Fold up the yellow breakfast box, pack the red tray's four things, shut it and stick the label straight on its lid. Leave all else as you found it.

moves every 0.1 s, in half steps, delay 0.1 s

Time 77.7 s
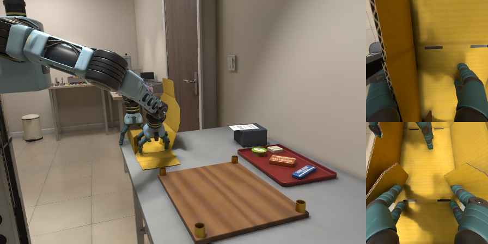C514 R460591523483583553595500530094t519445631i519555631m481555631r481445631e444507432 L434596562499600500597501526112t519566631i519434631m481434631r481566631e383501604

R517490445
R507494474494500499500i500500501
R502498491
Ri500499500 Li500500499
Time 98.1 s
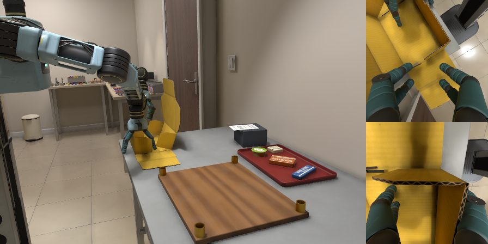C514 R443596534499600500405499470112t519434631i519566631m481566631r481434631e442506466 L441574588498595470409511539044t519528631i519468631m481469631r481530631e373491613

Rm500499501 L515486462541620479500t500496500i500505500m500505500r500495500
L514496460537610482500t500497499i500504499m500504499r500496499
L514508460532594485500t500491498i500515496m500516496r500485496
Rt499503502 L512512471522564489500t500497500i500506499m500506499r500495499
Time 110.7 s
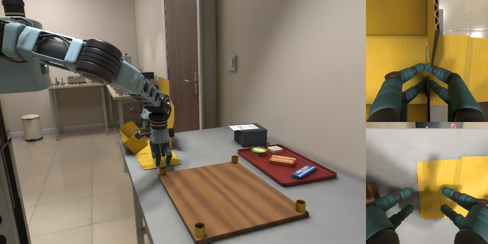C514 R470591490498600509470491595072t519455627i519544627m481544627r481456627e444499423 L444595580480598494470500596000t519503630i519488629m481494626r481509627e390503596

R467414527494466493500 L498514502499498504500t500515501i500488501m500487503r500514503
R456430535491446487500 Lt500518501i500488501m500478505r500523505
R447446541489430484500 Lt500515501i500493501m500473506r500528506
R444458546488422480500 Li500497501m500470506r500531506
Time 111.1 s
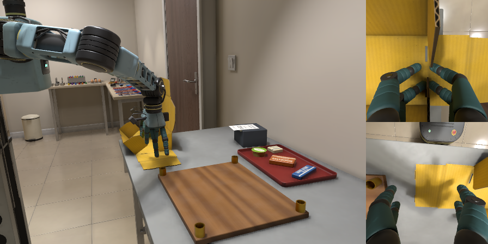C514 R465579493501600506453495588112t519434631i519566631m481566631r481434631e445493423 L444595579479598494470500595024t519518631i519478630m481490625r481512625e390503596

R444464546490420480500 Lm500469506r500532506
R444470548490418480500e512474538 Lm500470505r500531504
R444472546488418480500 Lt500501500m500473504r500529503
R444472546488418480500 Lm500475503r500527502
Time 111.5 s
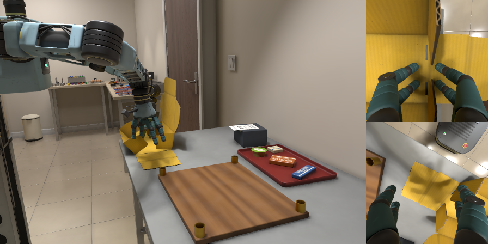C514 R457573500510599503421507561112t519434631i519566631m481566631r481434631e447490429 L444594580480598494470500595030t519523631i519476631m481475629r481529630e390503596

R444472548488418480500
R446472546488418480500 Lr500518501
R446472548490418480500 Lm500479502r500513501
R446474548489420478500 L494522501r500509501
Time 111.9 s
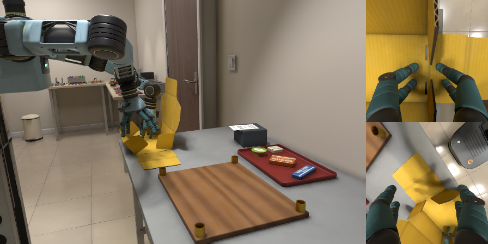C514 R449568507520598503404519521112t519434631i519566631m481566631r481434631e448486436 L444594580480598494469500595031t519524631i519476631m481471630r481541632e390502596

R444482556491424475500 Lm500481503r500504501
R444494566492432473500e500486582 Lm500483503r500500501
R450512577496450470500e496498601 Lm500486502r500496500
R458530586500468469500 Lm500487502r500494500
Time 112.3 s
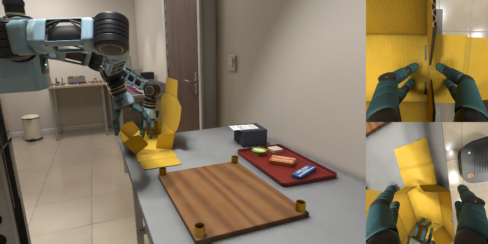C514 R440566515531595508407532482112t519434631i519566631m481566631r481434631e449484448 L444594580481598493469500595031t519524631i519476631m481467632r481545632e390502596

R467546586504484471500 Lm500489502r500491500
R474556581509492474500 Lm500491502r500489500
R486562560508498480500 Lm500492502r500487500
R500564541 Lm500494502r500484500
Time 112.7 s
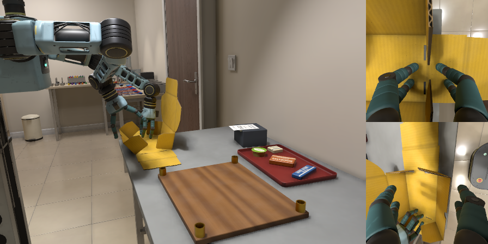C514 R436572528544589513416546473112t519434631i519566631m481566631r481434631e446490464 L444594581481598493469501595031t519524631i519476631m481465632r481543632e390502596

R513560524 Lm500496502r500482499
R523552514 Lm500498502r500480499
R531528510502500500500 Lm500499502r500480498
R535506509500500502500 Lm500500502r500483498
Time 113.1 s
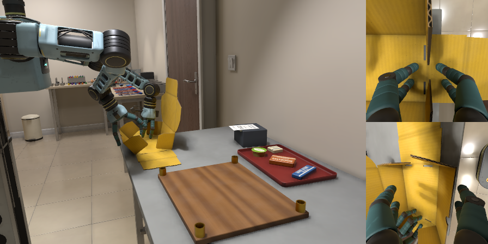C514 R437581533548587515417550474112t519434631i519566631m481566631r481434631e444495467 L444594580481598493469501595031t519524631i519476631m481466632r481534631e390502596

R541494512495500515500 Lm500501501r500487498
R547494513490500533500 Lm500501502
R554500516485500548500m500499500 Lm500501502r500498500
R557506517483500557500i500499500 Lm500501502r500501501
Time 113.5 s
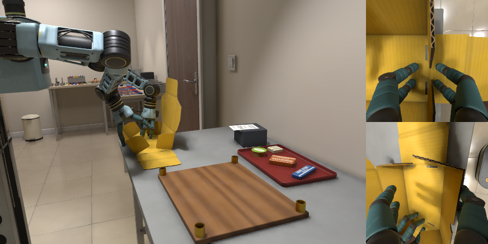C514 R443581534540591512413541472112t519434631i519567631m481567631r481434631e445494465 L444594580481598491470503595031t519524631i519476631m481469632r481520630e390503596

R557514519482500561500 Lm500502502r500507501
R549522519484500560500 Lr500509501
R518540509488500549500m500498501 Lm500503501r500511501
R487556498491500537500i500498501 Lr500511501
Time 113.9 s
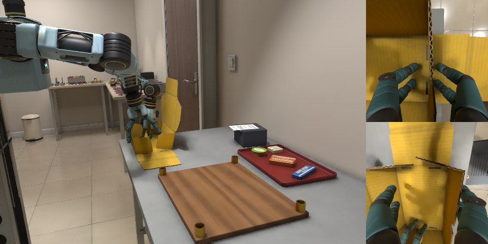C514 R450583536510599502405510470112t519434631i519567631m481567630r481434631e444499466 L445594579481598491470503595031t519524631i519476631m481470632r481523630e390503596

R466566493495500524500 Lm500503501r500511502
R463568489497500515500m500497501 Lr500511502
R472562493498500509500 Lm500503501r500511502
R483554495 L493520506505500503500r500512502
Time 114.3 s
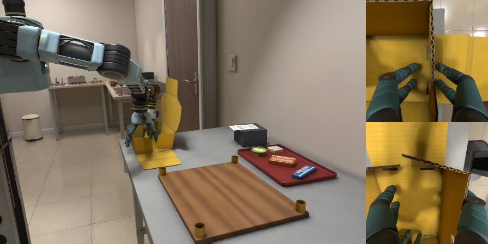C514 R446592535496600499405496470112t519434631i519566631m481566631r481434631e442505467 L445594579481598492470502595031t519524631i519476631m481471631r481526630e390503596

R491540498e492516510 L493506507507500494500r500513502
L493490507511500482500m500503501
R498520500 L495474505513500473500m500504501r500512502
Rt500502501 L498460502512500467500m500505501r500504501
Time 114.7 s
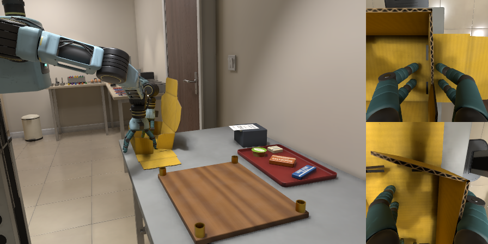C514 R444596535497600499405497470112t519432630i519565631m481565631r481432630e441506467 L444594580486599495470500595031t519524631i519476631m481472632r481536632e387500600

Rt500503501m500500501r500503501 L502462498509500474500m500503500r500492500
Rt499503502m500501500 Lm500502499r500486499
Rt499504502r500504501 Lr500487499
hold
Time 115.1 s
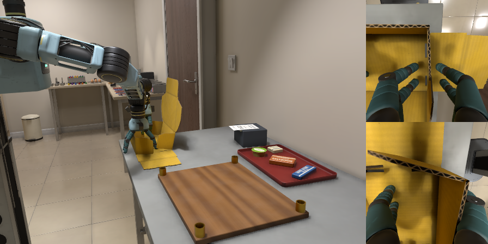C514 R444596535498600500404498470112t519432630i519565631m481566632r481432630e441506468 L444589580500600500470500595031t519524631i519476631m481476632r481530632e384495605

Rt499505502i500501500r500504502
Rr500504502
Rr500504502 L500502500t500496500i500505500m500506500r500494500
Rt499505502r500505502 L500506500
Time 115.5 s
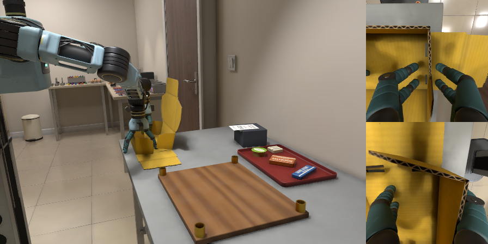C514 R444596535499600500404499471112t519433631i519566631m481566631r481433630e441506468 L444588580500600500470500595030t519523631i519477631m481477631r481524631e384495605

L500512502t500496500i500505500r500494500
L500512502t500496500i500505500m500506500r500494500
Rt499506502r500505502 Lt500496500i500505500m500506500r500494500
Ri500499500 Lt500496500i500505500m500506500r500494500
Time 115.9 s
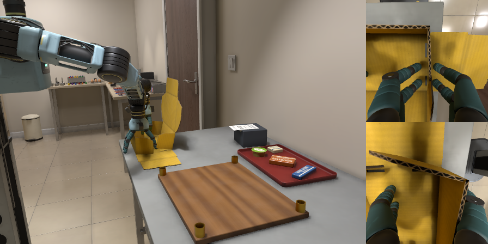C514 R444596535499600500404499471112t519433631i519567631m481566631r481433631e441506468 L444590580500600500470500595018t519518631i519483631m481485631r481516631e384496605

Lt500496500i500505500m500506500r500494500
Rr500506503 Lt500496500i500505500m500506500r500494500
Lt500496500i500505500m500506500r500494500
Rt499506502 Lt500496500i500505500m500506500r500494500
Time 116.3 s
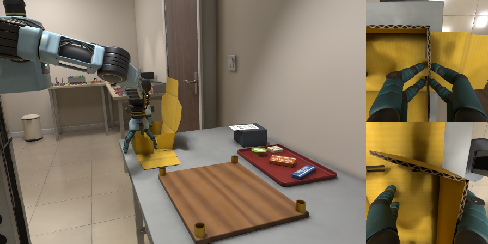C514 R444596535499600500404499470112t519434631i519566631m481566631r481433631e441506468 L444590580500600500470500595008t519513631i519489631m481491631r481510631e384496605

Rr500506502 Lt500496500i500505500r500494499
Lt500495500i500505500m500501499r500499499
Lt500495500i500504500
Rm500500499 Lt500497499i500505498m500509497r500492497
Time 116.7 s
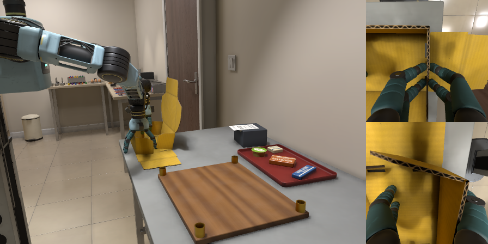C514 R444596535499600500404499471112t519434631i519566631m481566631r481434631e441506468 L444590580500600500470500595000t519509631i519493632m481492632r481509632e384496605

Lt500491495i500516491m500520491r500480491
Lt500485491i500525484m500528484r500472484
Lt500483490i500527482m500529481r500470481
Li500526483
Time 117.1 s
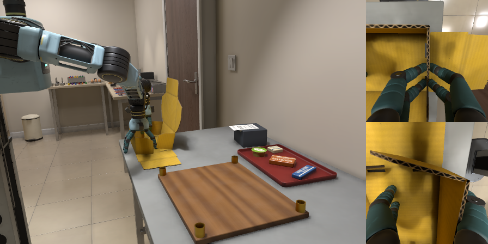C514 R444596535499600500404499471112t519434631i519566631m481567630r481434631e441506468 L444590580500600500470500595000t519508630i519495630m481495631r481507631e384496605

Rm500500501 Lt500484491
Rt500506503i500501500
Rm500499501
L500502500t500485492i500524485m500527483r500472483
Ri500499500 L500510500t500487493i500522486m500525485r500474485
Rt499506502 L500520500t500488494i500521488m500524486r500476486
L498530498i500520488m500523487r500477487
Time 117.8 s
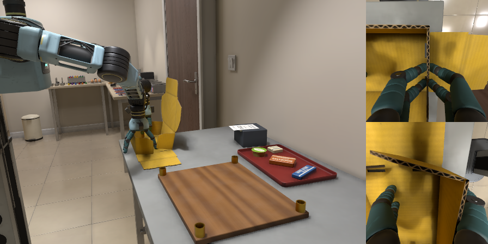C514 R444596535499600500404499470112t519434631i519566631m481566631r481434631e441506468 L444590580500600500470500595000t519508630i519495630m481494631r481507631e384496605

Rr500506503 L498538498t500488494i500518489m500522487
L496548501i500518490r500478488e508520488
Rr500507503 L498550500t500488495i500517491m500521488
Rr500508503 L500540502
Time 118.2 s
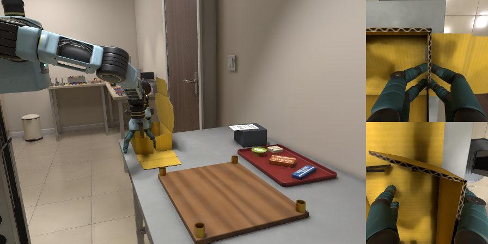C514 R444596535499600500405499470112t519433631i519566631m481566631r481433631e441506468 L443594580500600500470500595000t518508630i519495629m481494631r481508631e385498604

Rt499507502 L502530502t500489495
hold
Rr500509503 Li500516492r500479489
Rt500508503
hold
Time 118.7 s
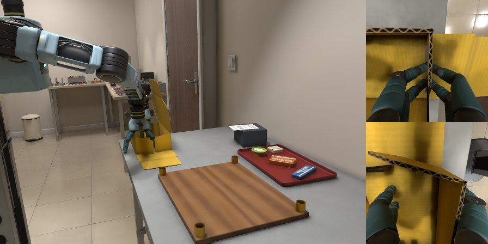C514 R444596535499600500405499470112t519433631i519566631m481566631r481433631e441506468 L443595580501600501470500595000t518509629i519496629m481495631r481508631e385498603

R498508498t500511502i500494500m500494500r500511501 Lt500487495i500519490m500523487r500476487
R497474496t500514501i500488500m500488500r500514501 L503526504t500486493i500521488m500525485r500474485
R497432495i500488500m500489500 Lt500485493
R499392494498502509500t500512500i500489500m500489500r500513501
R506374489499510504500t500510500i500489500m500489500r500511500e527430464
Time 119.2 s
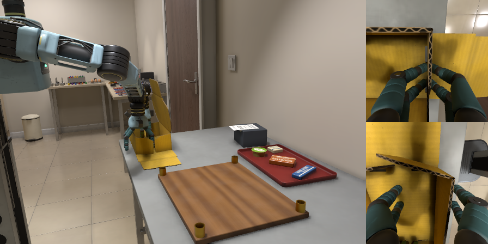C514 R443589534496600499405496470090t519447632i519553631m481554632r481446632e443502465 L443595580501600500470500595000t518508629i519496629m481495631r481507631e385498603

R517396474499540504500t500511496i500489496m500489498r500510499e525442454 L501524504498500502500
R532432457499572504500t500511490i500489491m500489493r500510494e522456438
R545470442499600504500t500515484i500485485m500488486r500511488e519476431 L500524502499500504500
R552492434501614504500t500514485i500485484m500485483r500516482e515488423 L500524502499500504500
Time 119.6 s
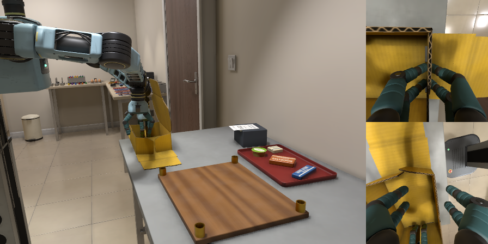C514 R447576529495600501400495499060t519463622i519539624m481540626r481459627e447495457 L444595580500600500470500595000t518508629i519496629m481495631r481507631e385498603

R555504432501620504500t500504498i500496499m500494498r500508497e511494422 L500524502499500504500
R555508430501622504500t500505498i500490496m500489496r500512495e507500423 L500524502499500504500
R555510430501622504500t500502497i500497496m500496495r500504494e503500424 L498524502499500506500
R555512430501620504500m500498494r500501494e499502427 L498524502497500507500
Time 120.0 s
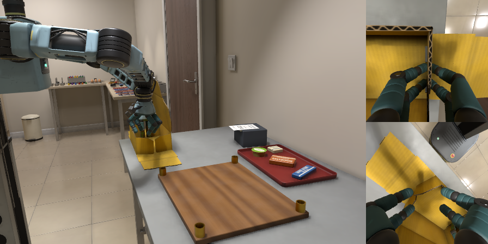C514 R455576518495600505419493558040t519471615i519528617m481528618r481472618e448494445 L444595580499600500470500595000t518508629i519496629m481495631r481507631e385498603

R556518423501612504500m500500495r500500495e495504425 L498524502498500509500
R559526419501598504500t500504498i500496498m500497499r500504499e494502430 L498524502496500511500
R556536415500572502500t500500499i500501500m500501500r500499500e490508433 L498524502495500513500
R554544416498544500500t500499500i500501500m500500499r500500499e491510445 L498522502495500515500
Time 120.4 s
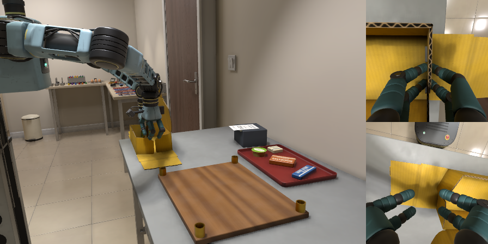C514 R463579506497600508461491592036t519474612i519526613m481527614r481473614e448495434 L444595580495600499470500595000t518509629i519495629m481495631r481507631e386499602

R549552421 L499522504493500518500
R544560426498508500500 L499522504494500520500
R535564440 L499522504494500520500
R526566456 L498522502493500518500
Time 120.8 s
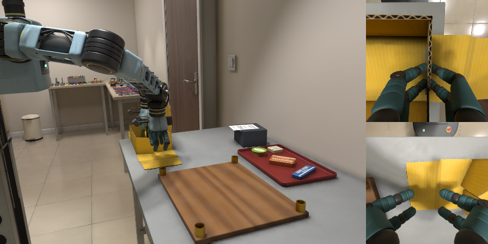C514 R470588494497600508470491595040t519472612i519528613m481528613r481472613e446498427 L444595580488599497470500595000t519508630i519495630m481495630r481507631e388501599

R515560474
R509550486 L496524503496500511500
R505534493 L496524503
hold
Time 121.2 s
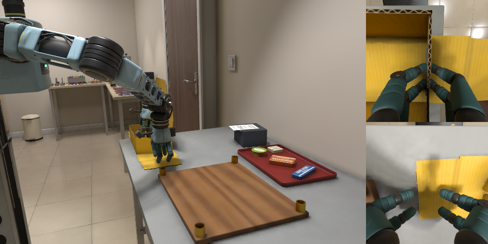C514 R472596490497600508470491595040t519472612i519528613m481528613r481472613e445501427 L444594580485599495470500595000t519508630i519495630m481495630r481507630e389502598

L496524503498500509500
R503504504
hold
hold
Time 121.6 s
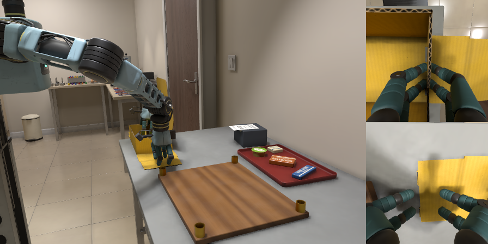C514 R472597489497600508470491595040t519472612i519528613m481528613r481472613e445502427 L444594580484599495470500595000t519508630i519495630m481495630r481507630e389502598

R505520505 L499524504496500509500
R505536505 L501524506496502511500
R506536507 L503524505
R504524507 L501524506496500511500
R501512516 L501524504
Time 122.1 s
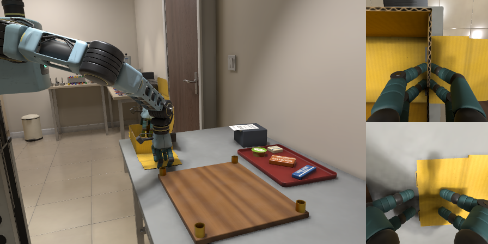C514 R472600490497600508470492595040t519472612i519528613m481528613r481472612e445504429 L445594580483598495470500595000t519508630i519495630m481495630r481507630e390503596

R497510525
R494510532
R494508532r500499501
R495498524t500499501i500500499
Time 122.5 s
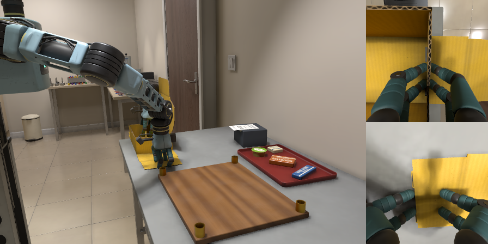C514 R472600492498600507470492595039t519472612i519528613m481528613r481472612e445505431 L445594580482598494470500595000t519508630i519495630m481495630r481507630e390503596

R498484519e502486502
R498472519
R498458521
R495446527
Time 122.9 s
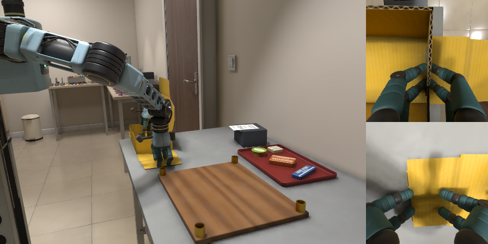C514 R471598494498600508470492595042t519470614i519528612m481528613r481470614e446502431 L445594580482598495470500595000t519508630i519495630m481495630r481508630e390503596

R491442537r500502498
R488440549t500503498r500503498
R484444560t500503497r500503497
R482454571t500504497r500504497
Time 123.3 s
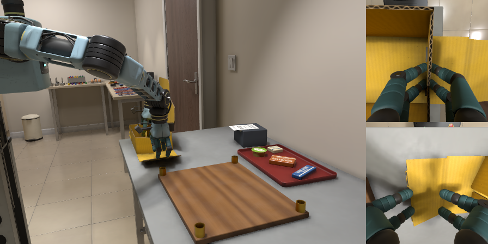C514 R470589497498600507470492595042t519470614i519528612m481528613r481469614e447498431 L445594580482598495470499595000t519508630i519495630m481495630r481508630e391503596

R479466576t500504497r500504497
R482484563
R490498543r500502499
Re502496512
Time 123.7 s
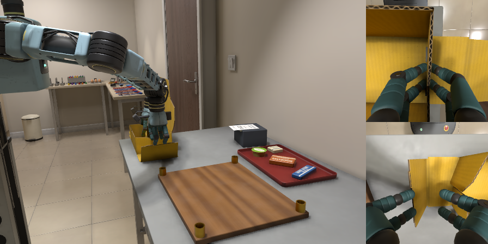C514 R467582506498600507470493595038t519474610i519528612m481528613r481474611e448497437 L445594580482598494470500595000t519508630i519495630m481495630r481508630e391503595

R501510506t500499501r500499501
R509518482502500502500t500498502
R516526460r500498502
R522532438t500497503
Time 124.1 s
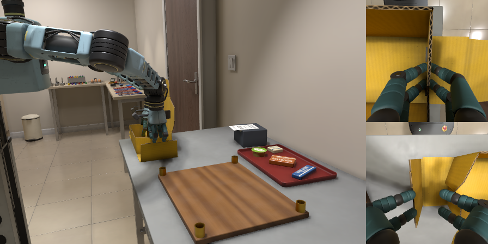C514 R467582506498600507470492595037t519474610i519528612m481528613r481474610e448496436 L445594580482598494470500595000t519508630i519495630m481495630r481508630e391503596

R525534432r500498503
R520526449t500498502r500498502
hold
R506506489
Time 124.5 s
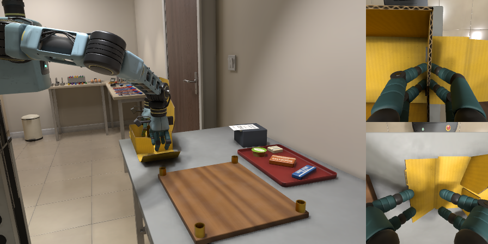C514 R471586497497600508470491595040t519471613i519528612m481528613r481472613e446498429 L445594580482598494470500595000t519508630i519495630m481495630r481508630e390503596

hold
hold
Rt500501499r500500499
R502502500502500502500
R506502491513500505500
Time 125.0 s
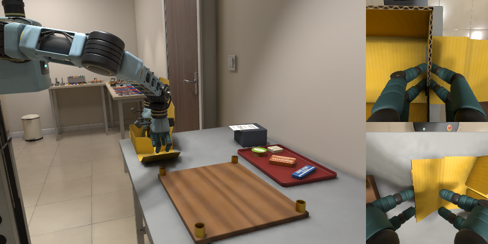C514 R471586496497600508470491595040t519472613i519528612m481528613r481471613e446498428 L445594580482598494470500595000t519508630i519495630m481495630r481508630e390503596

R510504480529500511500
R512510477546500515500
R511516483555502517500
R505528505554502516500
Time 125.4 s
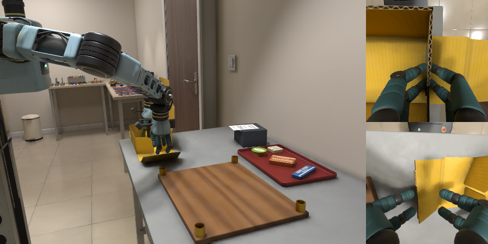C514 R471587493492597523471475592039t519472612i519528612m481528613r481472612e443501419 L445594580482598494470500595000t519508630i519495630m481495630r481508630e390503596

R498538529543502512500
R489544557528502507500e496538521
R481542577e508528547
R479510580498500498500
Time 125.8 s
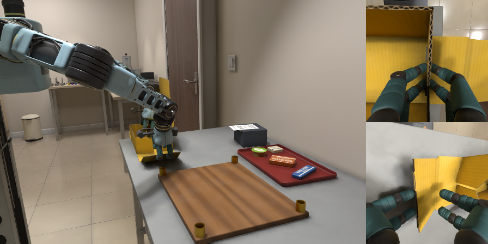C514 R470592498486589544474454585039t519472612i519528612m481528613r481472612e441507420 L445594580482598495470500595000t519508630i519495630m481495630r481508630e390503596

R480472573487500497500
R482434571480500492500
R480418571473500489500
R477422580468500482500
